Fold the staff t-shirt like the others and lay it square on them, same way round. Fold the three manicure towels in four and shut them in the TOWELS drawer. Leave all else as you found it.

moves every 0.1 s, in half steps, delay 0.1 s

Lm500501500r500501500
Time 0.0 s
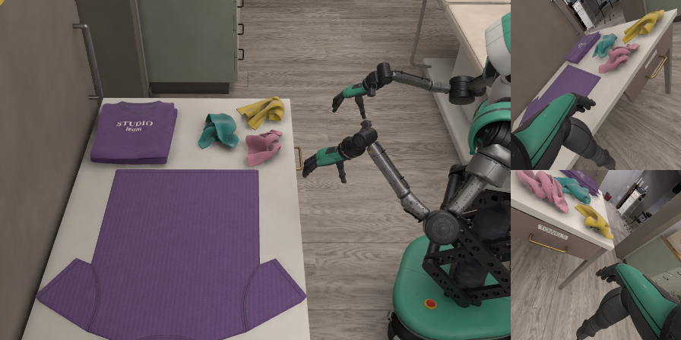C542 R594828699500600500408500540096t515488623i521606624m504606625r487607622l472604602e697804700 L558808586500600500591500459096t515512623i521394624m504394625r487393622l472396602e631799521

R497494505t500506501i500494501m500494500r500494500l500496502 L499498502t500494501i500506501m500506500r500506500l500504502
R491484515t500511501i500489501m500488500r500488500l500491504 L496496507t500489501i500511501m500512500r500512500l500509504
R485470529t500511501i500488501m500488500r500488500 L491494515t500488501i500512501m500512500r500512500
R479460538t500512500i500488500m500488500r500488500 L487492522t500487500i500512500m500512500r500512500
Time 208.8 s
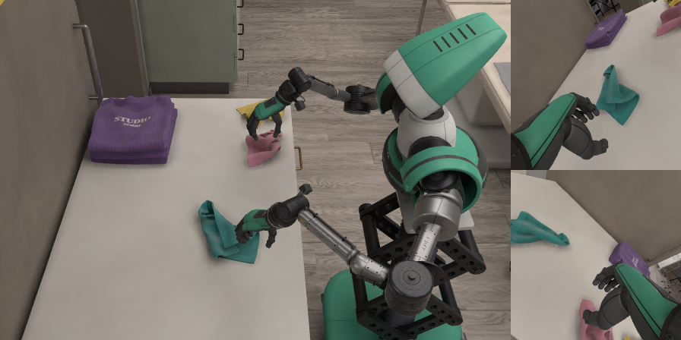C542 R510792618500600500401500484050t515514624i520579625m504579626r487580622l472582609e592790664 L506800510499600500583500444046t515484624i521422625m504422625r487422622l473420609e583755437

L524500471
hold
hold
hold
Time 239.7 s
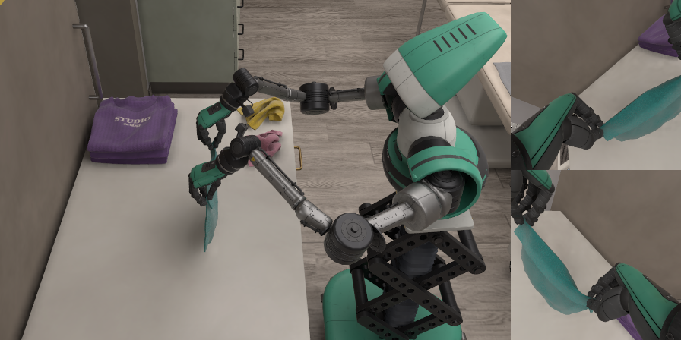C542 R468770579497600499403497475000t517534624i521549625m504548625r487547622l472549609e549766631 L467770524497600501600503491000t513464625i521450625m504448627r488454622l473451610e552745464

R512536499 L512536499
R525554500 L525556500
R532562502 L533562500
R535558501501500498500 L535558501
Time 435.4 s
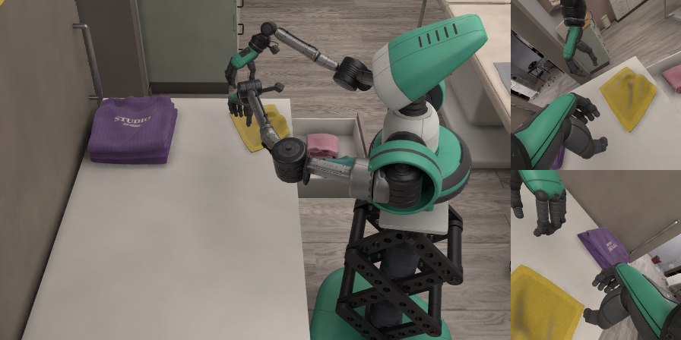C542 R490792697498600499407497464045t515517624i521576626m504576626r487577622l472579610e583768672 L495794644500600501524501403041t515481624i521425625m504425625r487425622l473423609e525750539

R500498506
hold
L500500498
hold
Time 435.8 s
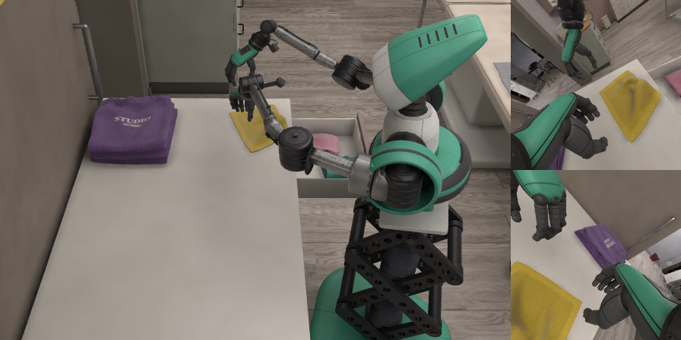C542 R490792699498600499406498466045t515517624i521576626m504576626r487577622l472579610e582767672 L496794649500600502525502403041t515481624i521425625m504425625r487425622l473423609e528747545

R500506500 L500506500e500516502
R500520500500500498500e493524498 L500522500e499550502
R498540500e489550497 L500542500500500498500e497584505
R498556499e491566498 L498556500e495600505
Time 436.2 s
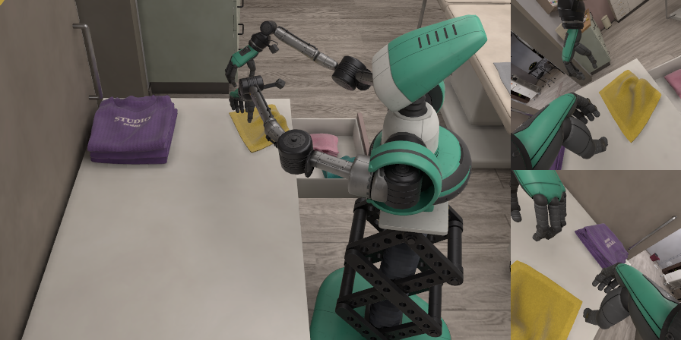C542 R490793699498600499406498466045t515517624i521576626m504576626r487577622l472579610e582769672 L496796649499600502524502403041t515481624i521425625m504425625r487425622l473423609e528752545

R496558501e494568501 L498558500e497596505
R500546502e497560503 L500548500e495584503
R502536500e495556505 L502538500e495576505
R504528499e495554505 L502528500e496572507
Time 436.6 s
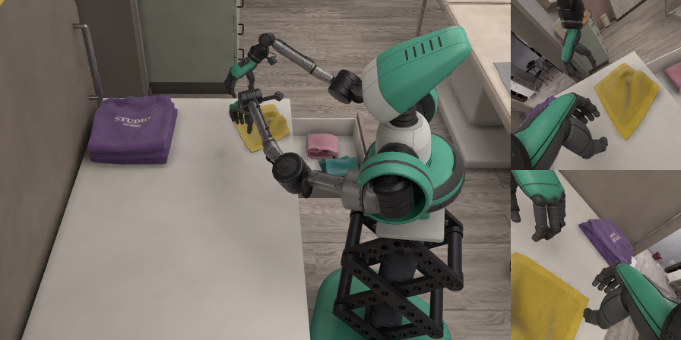C542 R490806700499600499406499466045t515517624i521576626m504576626r487577622l472579610e581783672 L496808649500600502525502403041t515481624i521425625m504425625r487425622l473423609e527772546

R502516500e494550508 L502518500e496568509
R502500500e495526505 L502502500499500502500e502540510
hold
R502490500499500502500
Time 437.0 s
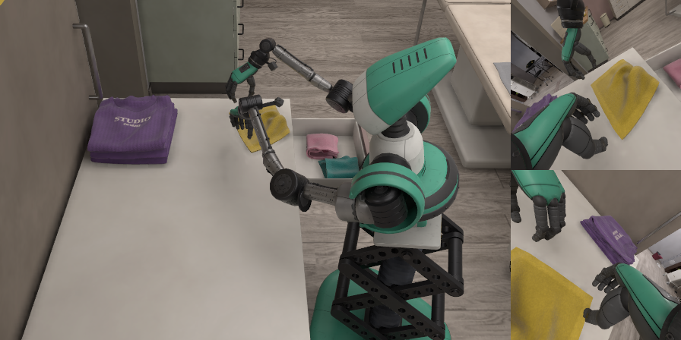C542 R490810699499600499406499466045t515517624i521576626m504576626r487577622l472579610e580793673 L495812649500600502525502403041t515481624i521425625m504425625r487425622l473423609e526786547

hold
R500504500500500500500
R496508501i500501500m500501500r500501500 L499506502t500502500i500498500m500498500r500498500l500498500
R495514503500498500500 L501512506500502500500
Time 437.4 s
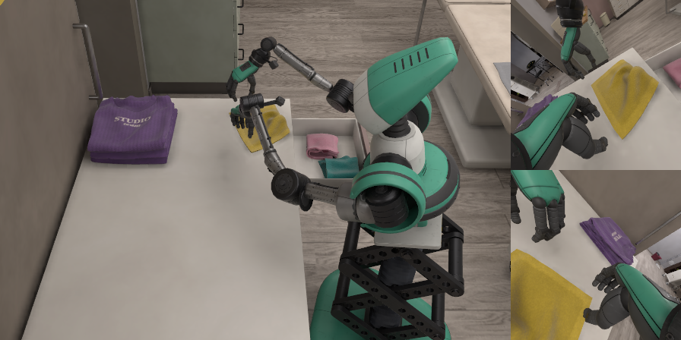C542 R490809699498600499406498466045t515517624i521576626m504576626r487577622l472579610e580792673 L496811649499600502525502403041t515481624i521425625m504425625r487425622l473423609e527785548

R495522505501494498500 L504520509500506500500e500496502
R492532508501492498500 L507528513502508500500e497492505
R490542511501492498500 L506536515501510498500e501490506
R490546511501490498500 L506542515500510498500e504492509
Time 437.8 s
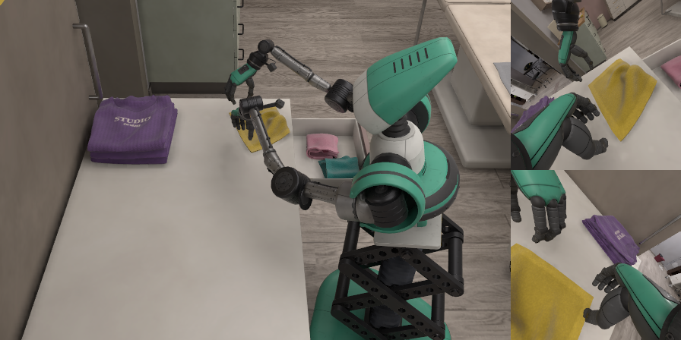C542 R489813701499600500407499463045t515517624i521577626m504577626r487578622l472579610e578791672 L497815651499600502521502402044t515483624i521424625m504423625r487423622l473421609e527784548

R490544511501490498500 L506542515500508500500e504494509
R492544508 L505542511500506500500e506498509
R493540506502498500500 L504538507e503498505
R497534505 L505532505e502500501
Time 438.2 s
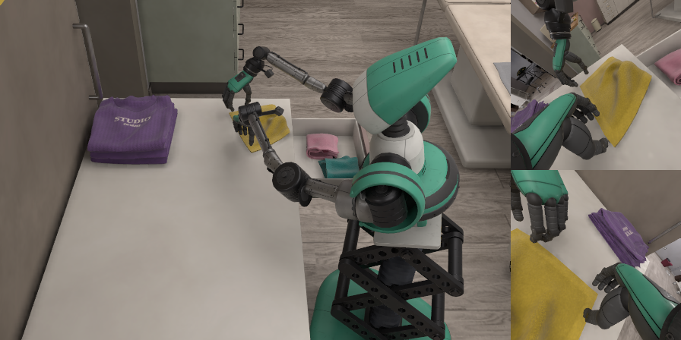C542 R487823703501600500409501457045t515517624i521577626m504577626r487578622l472579610e574790670 L498824654500600501515501401044t515483624i521424625m504423625r487423622l473421609e528783551

R497522505 L503520503e502502500
R499510502 L502508501e502500500
hold
hold
